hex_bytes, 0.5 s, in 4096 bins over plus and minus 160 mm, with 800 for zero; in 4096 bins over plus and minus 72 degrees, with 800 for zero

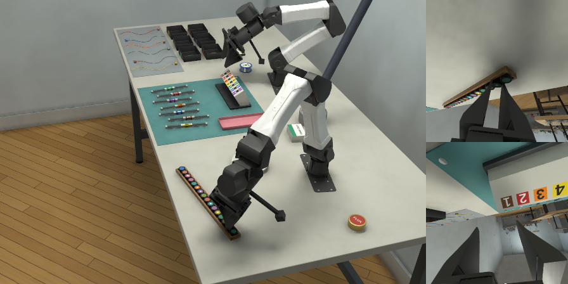R 61 904 1901, -80 59 -10, 14 1 -99, 75. L 62 986 1052, -43 89 13, -43 -8 -90, 20. Camera 1011, 1 56 83, 100 -1 0

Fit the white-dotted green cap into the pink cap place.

8008008008008008000007FF7FF8007F78097DAC3D
